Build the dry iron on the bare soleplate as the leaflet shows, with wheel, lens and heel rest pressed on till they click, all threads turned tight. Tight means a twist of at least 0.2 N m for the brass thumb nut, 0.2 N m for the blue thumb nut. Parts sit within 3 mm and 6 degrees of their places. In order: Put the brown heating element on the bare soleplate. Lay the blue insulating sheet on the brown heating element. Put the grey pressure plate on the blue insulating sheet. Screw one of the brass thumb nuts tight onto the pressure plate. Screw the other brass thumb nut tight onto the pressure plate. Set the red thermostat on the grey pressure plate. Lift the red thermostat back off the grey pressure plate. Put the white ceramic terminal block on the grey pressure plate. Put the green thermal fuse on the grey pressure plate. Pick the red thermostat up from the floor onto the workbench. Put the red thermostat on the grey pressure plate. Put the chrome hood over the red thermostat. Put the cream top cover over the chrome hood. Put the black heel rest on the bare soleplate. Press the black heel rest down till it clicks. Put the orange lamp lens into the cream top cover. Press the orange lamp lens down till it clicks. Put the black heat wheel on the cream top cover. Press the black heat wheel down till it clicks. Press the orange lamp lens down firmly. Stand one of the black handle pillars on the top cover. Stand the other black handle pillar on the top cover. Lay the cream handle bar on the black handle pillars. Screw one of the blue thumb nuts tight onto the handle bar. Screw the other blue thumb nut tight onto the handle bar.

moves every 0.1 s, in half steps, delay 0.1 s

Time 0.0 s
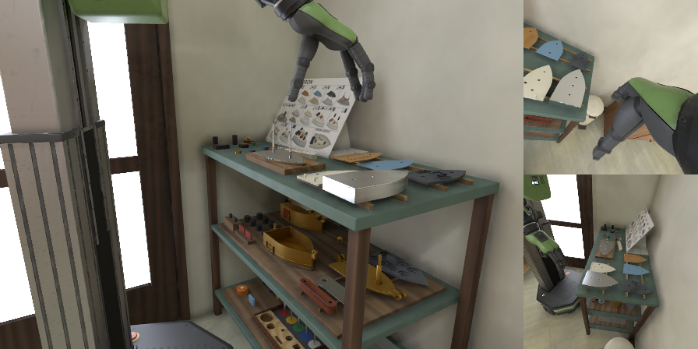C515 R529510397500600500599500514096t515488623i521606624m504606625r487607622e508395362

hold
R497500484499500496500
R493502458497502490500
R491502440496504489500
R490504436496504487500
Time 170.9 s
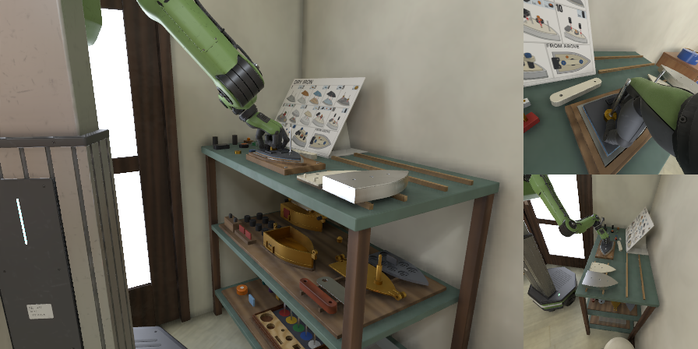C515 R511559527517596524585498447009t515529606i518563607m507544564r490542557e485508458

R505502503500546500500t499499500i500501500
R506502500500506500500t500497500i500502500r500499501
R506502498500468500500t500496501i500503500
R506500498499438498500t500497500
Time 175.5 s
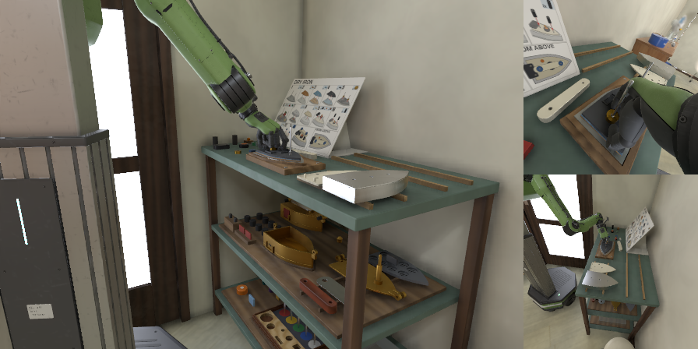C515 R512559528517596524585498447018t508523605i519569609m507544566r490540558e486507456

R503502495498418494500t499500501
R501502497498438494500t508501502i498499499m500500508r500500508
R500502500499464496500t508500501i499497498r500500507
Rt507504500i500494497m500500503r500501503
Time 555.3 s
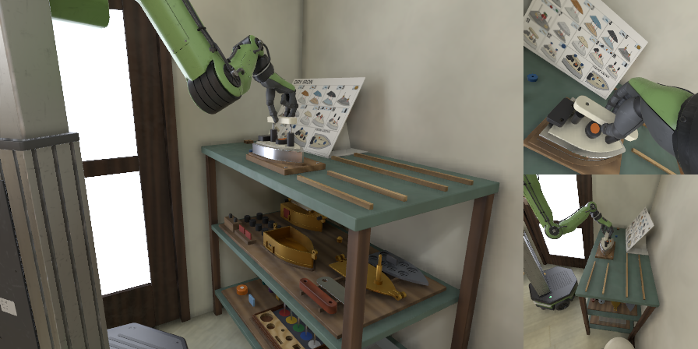C515 R517531516507600503587492549023t516527624i524565625m506565625r490543555e477507432

R500520500501500502500
R500518500501500502500
R500514500
R500510500
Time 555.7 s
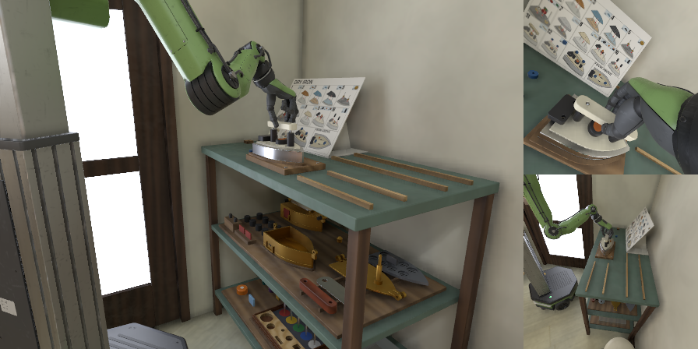C515 R517535516506600503587493549023t515527624i524565625m506565625r490543555e477507432

hold
R498502501
hold
hold
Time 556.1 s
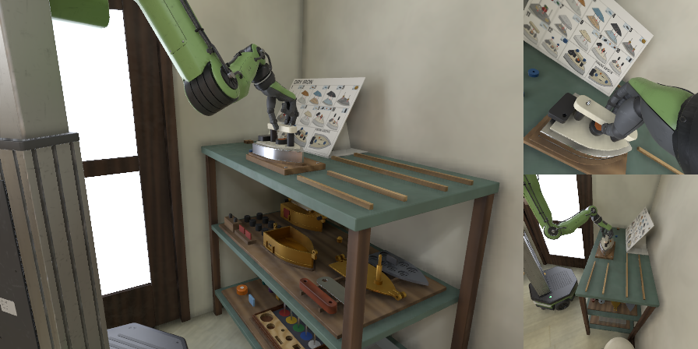C515 R517537516505600504587494549023t515527624i524565625m506565625r490543555e476508431

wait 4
R498498501500500500500
hold
hold
Rt500508498i500496499m500496499
Rt501500500i500499500m500499500
Rt500498500i500501500m500501500
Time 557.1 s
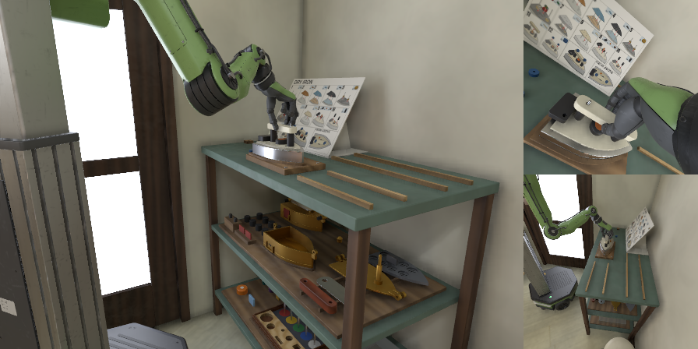C515 R517537516505600504587494549024t515527624i524566626m506566626r490543555e476508431

Rt500497500i500503500m500503500
Rt500497500i500504500m500504500
Rt500497500
Rm500503500r500498504
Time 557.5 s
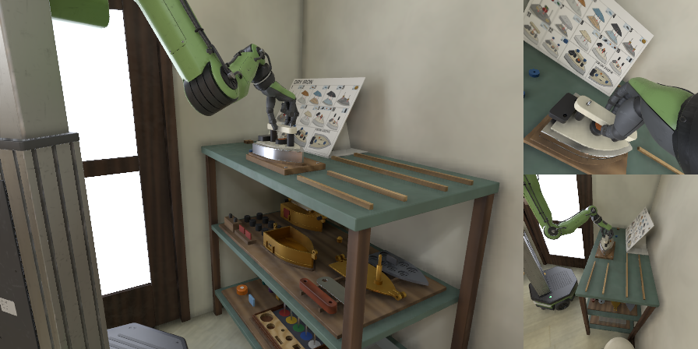C515 R517537516505600504587494549032t515523624i524570626m506570626r490543555e476508431

Ri500501500r500497506
Rr500498507
Rr500499506
Rr500500505
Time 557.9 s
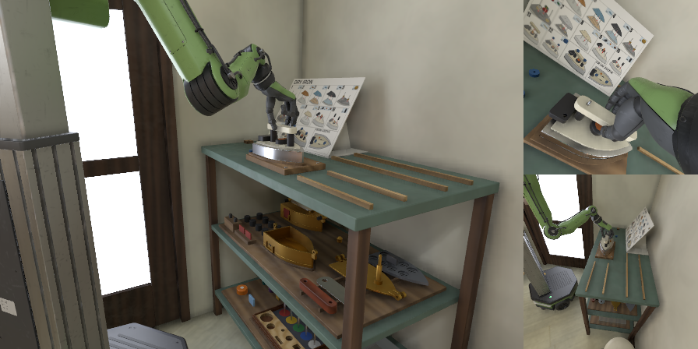C515 R517537516505600504587494549034t515522624i524571626m506572626r490541562e476508431

hold
hold
hold
R500496500
R500492500
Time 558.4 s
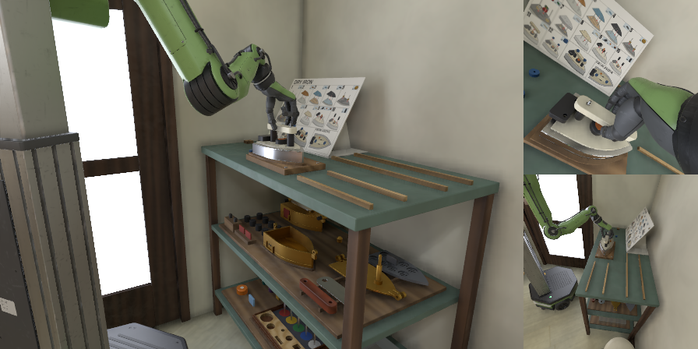C515 R517537516505600504587494549034t515522624i524571626m506572626r490541566e476508431

R498488501
R498484501
R490476495500500500500
R479470488500500500500
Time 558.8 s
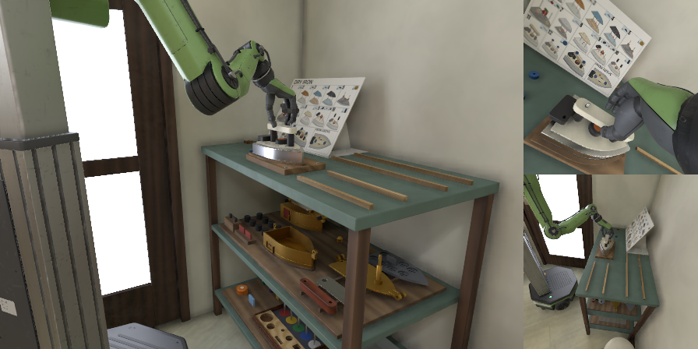C515 R516533516506600504587493549034t515522624i524571626m506572626r490541566e477507432

R472468484
R474466485
R484478490
hold
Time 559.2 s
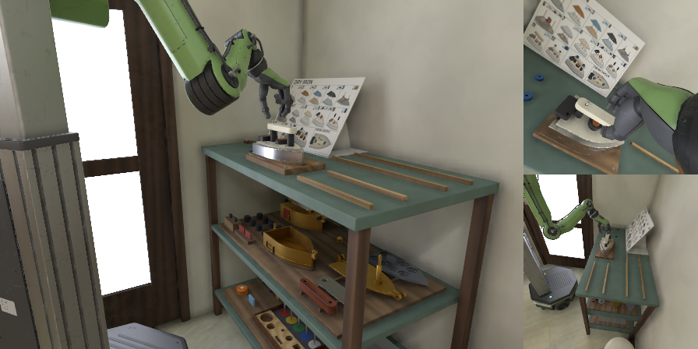C515 R511527513506600504587493549034t515522624i524571626m506572626r490541566e477507430

R498500501
R498500501500500500500
hold
R500500500t500496501i499505501m500496497
Rt500486502i497517502m499483486
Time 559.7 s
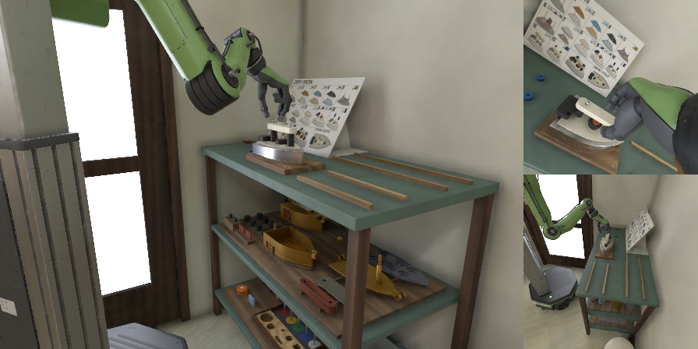C515 R511527513506600504587493549035t515521624i524572626m506571625r490541566e477507430

Rt500475501i496527500m499473468
Rt500471498i493528497m500478459
Rt500479497i494518496m501490465
Rm501498484
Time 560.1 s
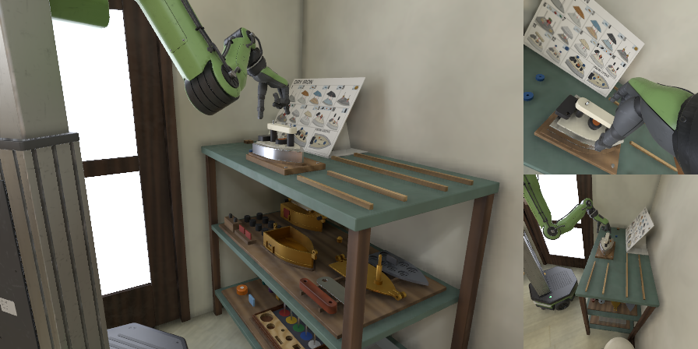C515 R511527513506600504587493549067t515492624i517604625m505543582r490541566e477507430

Rm501499494
Rm500500497
hold
hold
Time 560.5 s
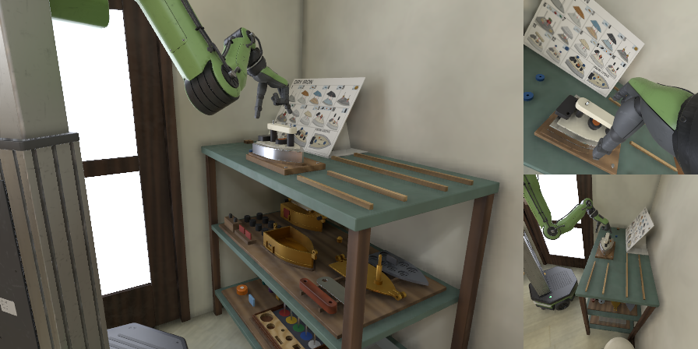C515 R511527513506600504587493549071t515488623i515604624m506543575r490541566e477507430

hold
B500500502
B500500512
B500500528
R499500503 B500500544
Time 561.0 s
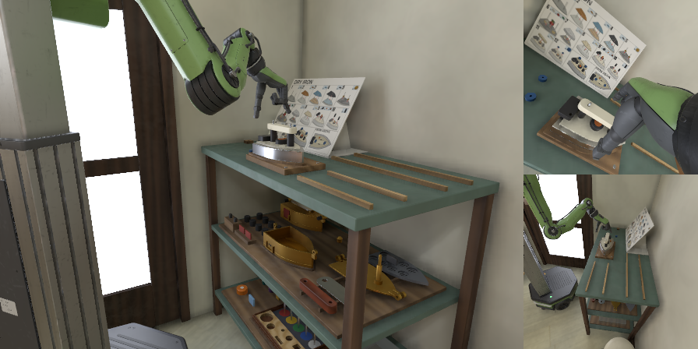C515 R508527517506600504585493552071t515488623i515604624m506544575r490541566e477507433

B500500557
R497500503 B500500566
B500500570
R498500501500500500500 B500500571
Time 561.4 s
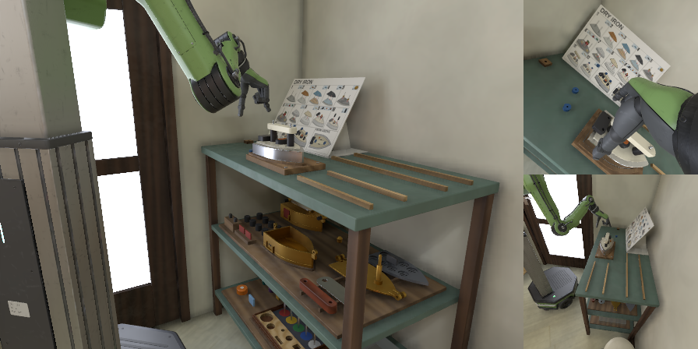C515 R491527538505600505574493567071t515488623i515604624m506544575r490541566e476507450

B500500568
B500500560
B500500549
R502498499 B500500535
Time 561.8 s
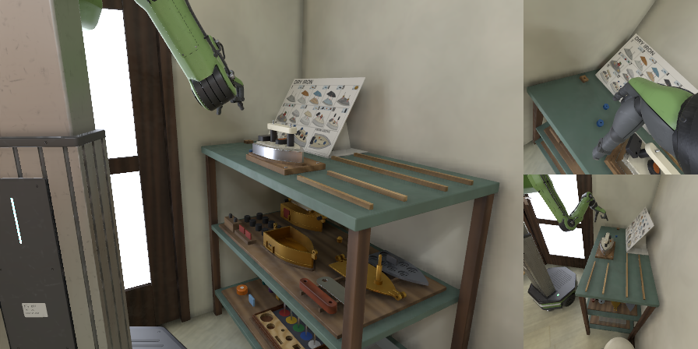C515 R470527555504600506560493579071t515488623i515604624m506544575r490541566e472507465

B500500519
R501500497
hold
hold
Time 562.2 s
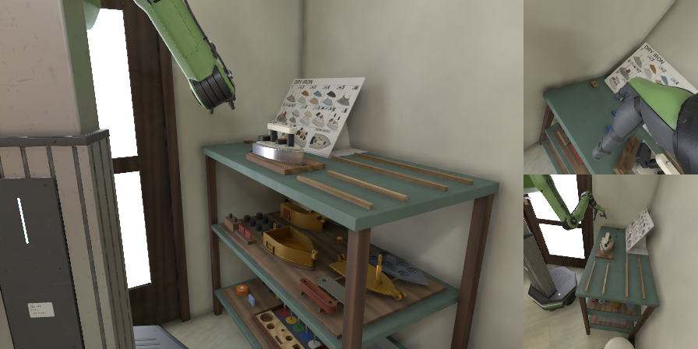C515 R467527557504600506558493581071t515488623i515604624m506544575r490541566e471507468

R500500500
hold
hold
hold
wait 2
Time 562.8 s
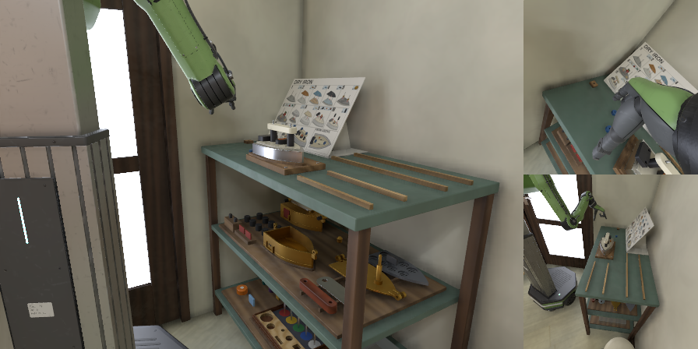C515 R467527557504600506558493581071t515488623i515604624m506544575r490541566e471507467

hold
R523536499503508503500t500512501i500493501
R548574499506518506500t500516500i500488501
R562592497507522510500t500515498i500488500
R563590495507522510500t500511493
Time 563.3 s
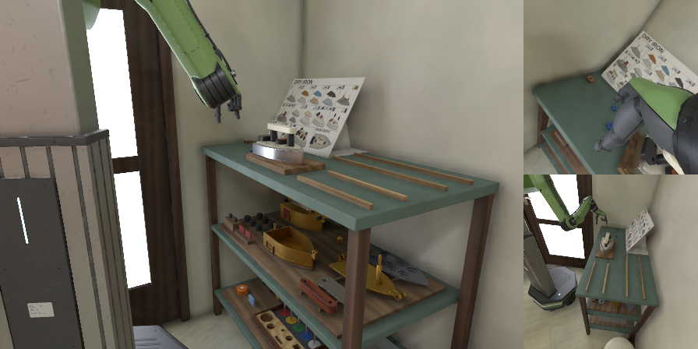C515 R475539557500600509566493575049t515503623i515591626m506544575r490541566e475506462

R561586493507520510500t501512485i500492489
R556576493507518508500t501510485i501488482
R546562494506514506500t501511489i501490484
R536546495506510505500i501491492
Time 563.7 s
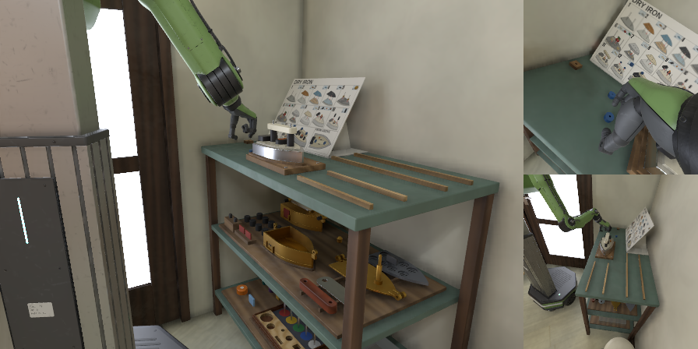C515 R486556556495599514576495565029t516517608i516578609m506544575r490541566e477504459

R520524496503506503500t500508498i499499502m500500499
R508506498t501517495i501488497m500500497r500500498
Rt500501500i501495498m500500499r500499500
Rt501510497i503483491m500500498r500500498
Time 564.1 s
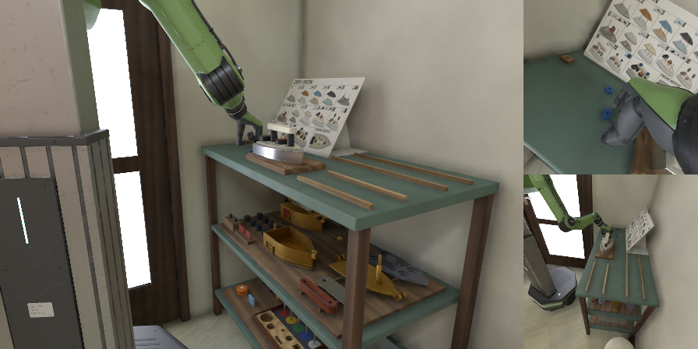C515 R489559555494599515578495563011t517530604i517568607m506544573r490540565e478504458

Rt500492503i500503501m500500502r500500501
Rt500494502i499505502r500500501
hold
R501500502
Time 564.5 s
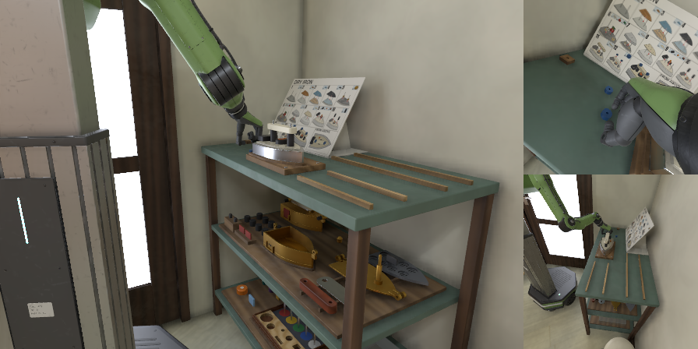C515 R489559555494599515578495563018t517524607i517570607m506543574r490540566e478504458

hold
hold
hold
R509510510500502500500
R517522520
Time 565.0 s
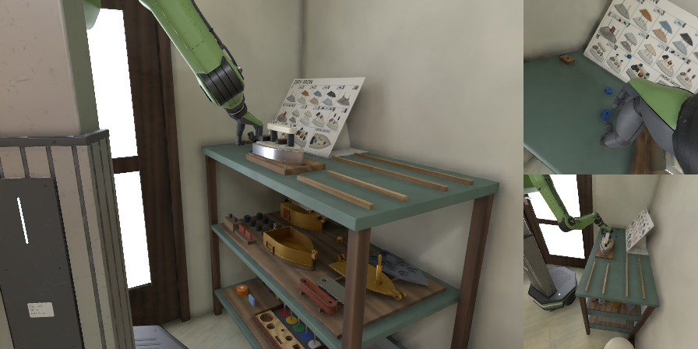C515 R489559556494599515578495563020t517523607i517571608m506544574r490540566e478504458

R517524520
R511520515
R506518506500498500500
R503518501500496500500
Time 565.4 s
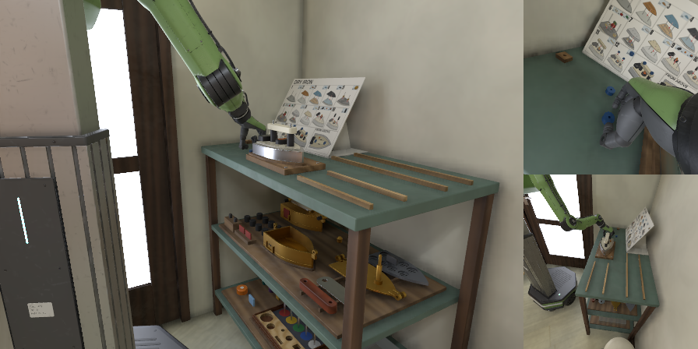C515 R492565560494599515578495562020t517523607i517571608m506544574r490540566e475505463

R502514499
R500510500500498500500
R500508500502498499500
R500506500500498500500
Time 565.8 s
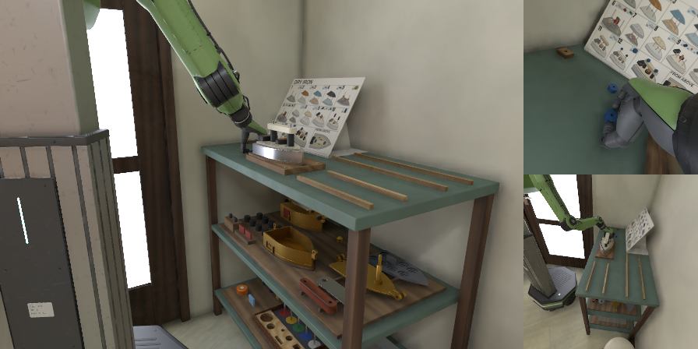C515 R492568560494599515577495564020t517523607i517571608m506544574r490540566e475506463

R500504500
hold
hold
Rt501504500i501496500
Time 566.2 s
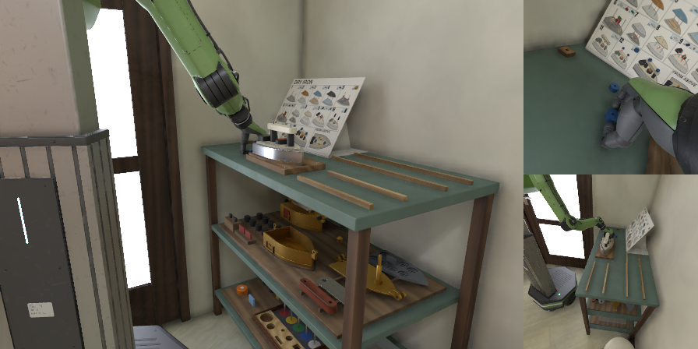C515 R492568560494599515576495565020t517523606i517571608m506544574r490540566e474506463

Rt501505500i501495500
hold
Ri500495500
Ri500495500
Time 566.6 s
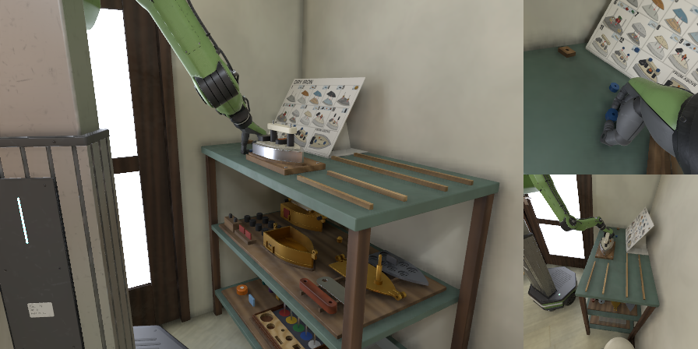C515 R492568560494599515576495565012t518527606i518566608m506544574r490540566e474506463

Rt500502500i500495500
Rt499499499i500499499
Rt500503498i501497497m500500497r500500498
Rt500506497i501494496r500500497
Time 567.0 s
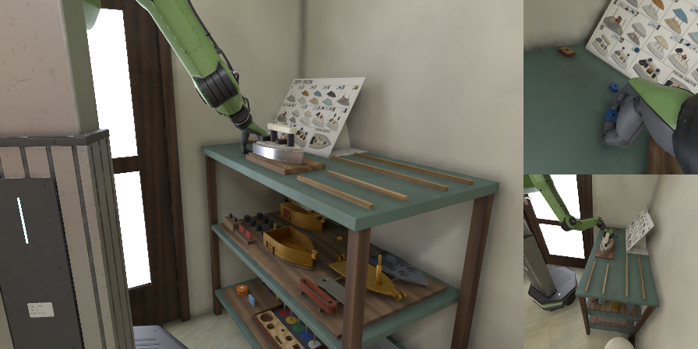C515 R492568560494599515576495564012t517527606i518564607m506543574r490540566e474506463

Rm500500497
Rt501507498i501492498m500500497r500500497
Rt501504499i501494499m500500497r500500497
Rt500502499i500496499m500500497
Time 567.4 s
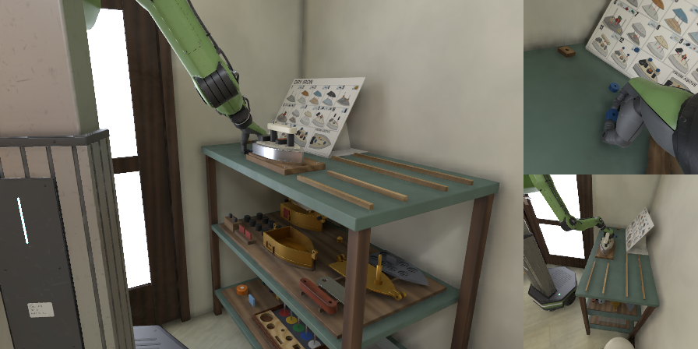C515 R492568560494599515576495565010t517528606i518564607m506544570r490540562e474506463

Rm500500497r500501497
Rm500500497
Ri501496499
Rm500501498r500501499
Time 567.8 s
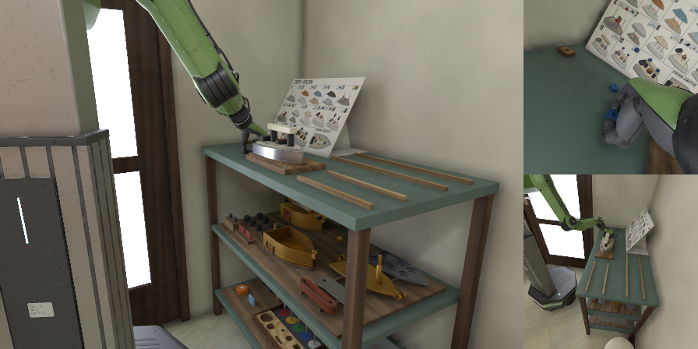C515 R492568560494599515576495565010t518529607i518564608m506544566r490541559e475506463

R500498500
R500496500
R500494500
hold
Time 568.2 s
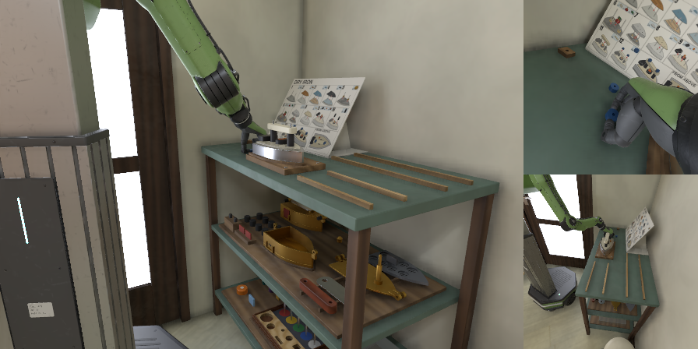C515 R492568560494599515576495564011t518529607i518564608m506545565r490542558e475506463

Ri500495498
Rt500503498r500501499
Rm500500499
Ri501495498r500501499
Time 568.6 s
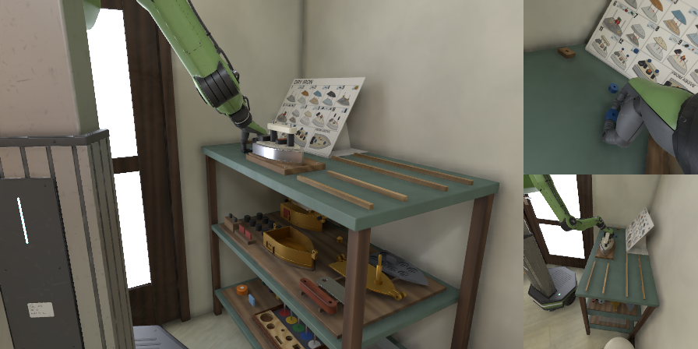C515 R492567560494599515576495564011t518529607i518564608m506545564r490543557e475506463

R500492500r500500499e502492499
R500478500m500500499r500500499e502478499
R500464500i501494498e502464499
R500454500t500504498e501456497
R500444500e505452496
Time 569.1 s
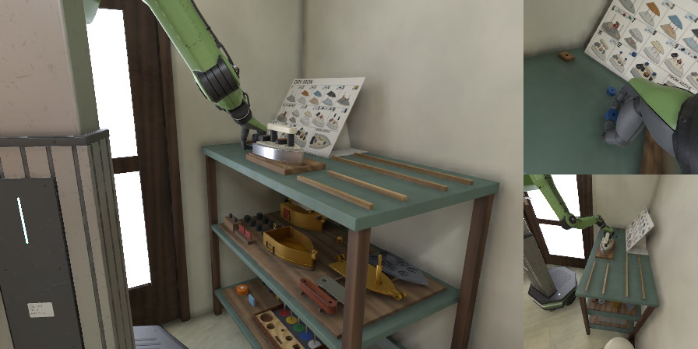C515 R492562560494599515576495564011t518529607i518564608m506545563r490543556e475499463

R502444499e505452496
R502448499e503454497
R500452500e501454497
R500454500e500456500
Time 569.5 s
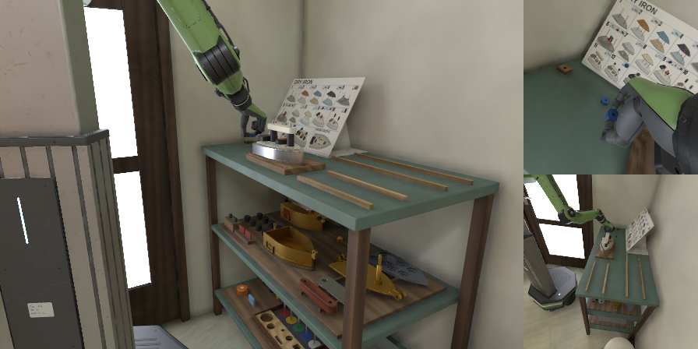C515 R492550560494599515576494564011t518529607i518564608m506545563r490543556e476488463

R500458500e500456500
R500456500e500456500
R500456500e500456500
R500462500e498456501
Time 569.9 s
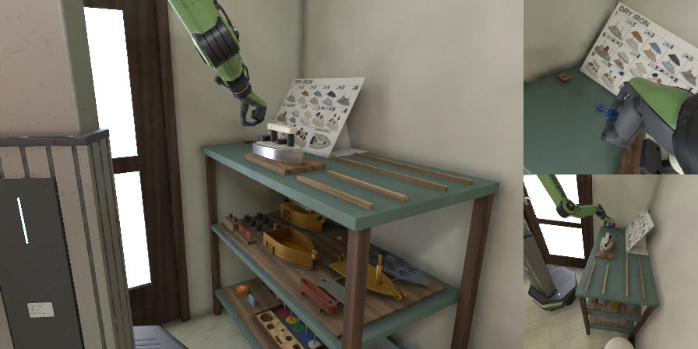C515 R492541560494599515576494564011t518529607i518564608m506545563r490543556e475479463

R500476500e496468501
hold
hold
hold
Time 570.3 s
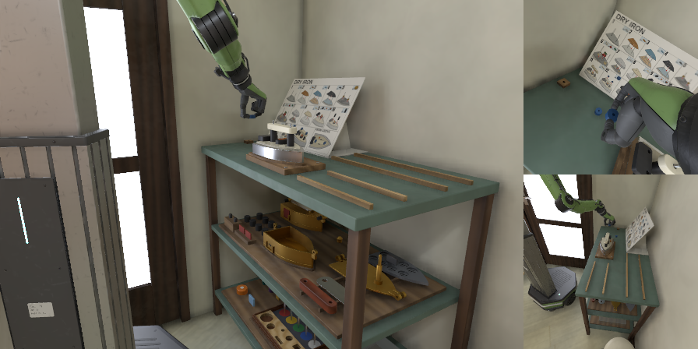C515 R492537559494599515576495564011t518529607i518564608m506545563r490543556e475474463

hold
R501498497502500499500
R507492483
R514488464503500497500
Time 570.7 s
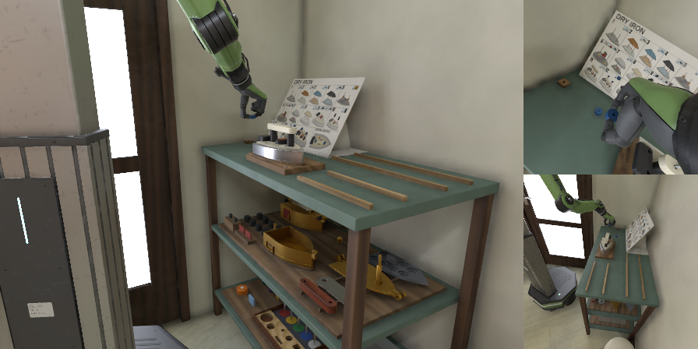C515 R493536559494599516576494564011t518529607i518564608m506545563r490543556e476474462

R522482445505500496500
R528480430508498498500
R536478422508496498500
R541480418504492499500
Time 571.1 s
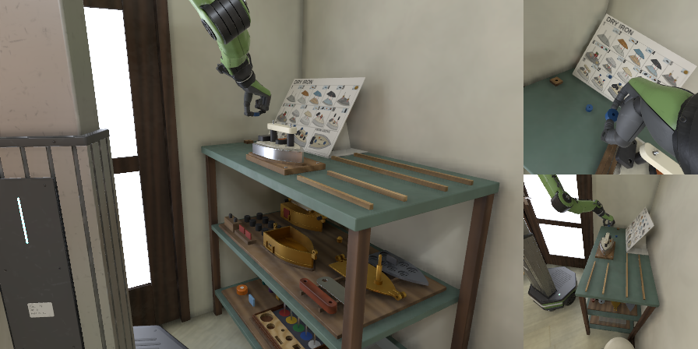C515 R498532547496598520576490565011t518529607i518564608m506545563r490543556e488465448

R543488424502488499500
R544496434498484501500
R538504448496484499500
R530508461496488499500
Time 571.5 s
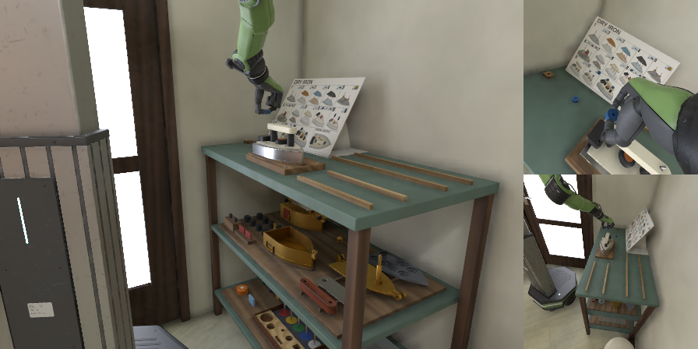C515 R508530531494598520569489572011t518529607i518564608m506545563r490543556e501448440

R516506478
R504502492498498501500
hold
hold
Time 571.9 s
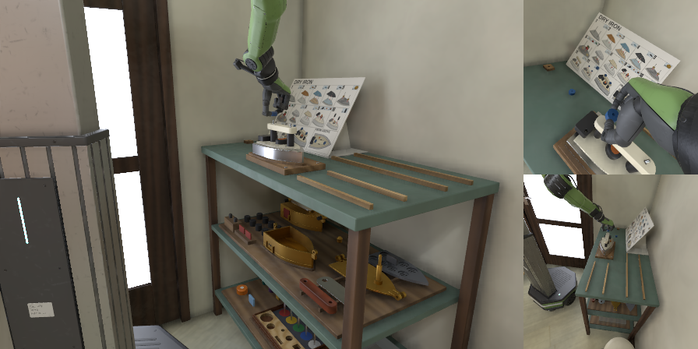C515 R511531528494598518566491575011t518529607i518564608m506545563r490543556e502445439

hold
hold
R500506500499500498500
R500514500
R500514500
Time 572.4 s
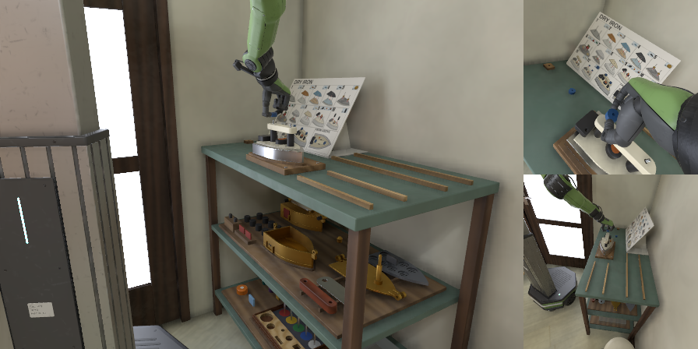C515 R511533527494598517566491575011t518529607i518564608m506545563r490543556e501447439

R500510500
R500508500
R500508500
R500508500
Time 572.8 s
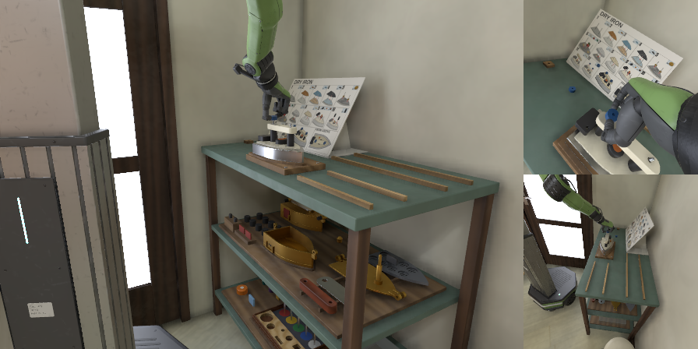C515 R511535527494598517566491575011t518529607i518564608m506545563r490543556e500449439

R500508500
R500508500
R500506500
hold
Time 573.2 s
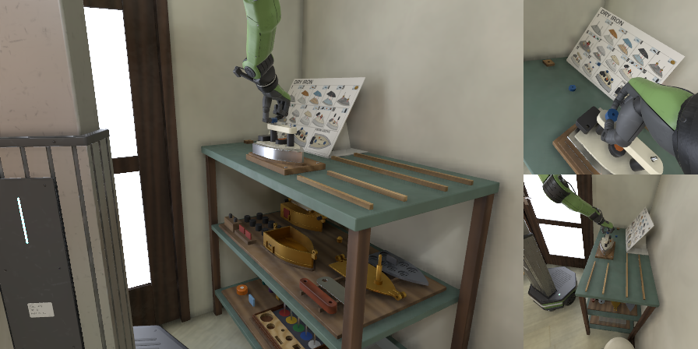C515 R511537527494598518566491575011t518529607i518564608m506545563r490543556e498451439

R500502500
Ri501493496
R500500500t500502499i501495497
R500500500500502500500m500500501
R500500500498512501500r500500501
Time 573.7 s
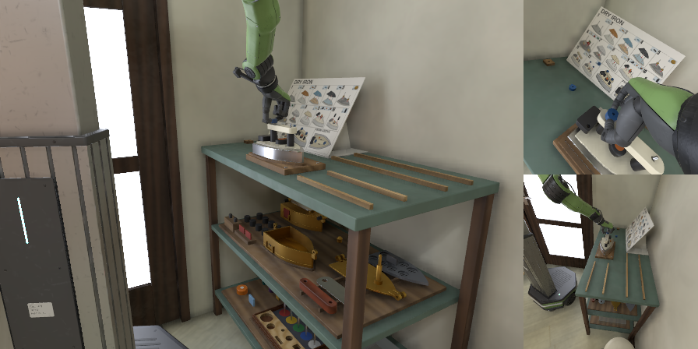C515 R511537527494598517566491575011t518529606i518565608m506545563r490543556e498451439

R502500499498524501500t500501499
R500500500497540503500t500502499i501494497
R500498500497550505500i500495498
R501498502497546505500t500501500i500499500
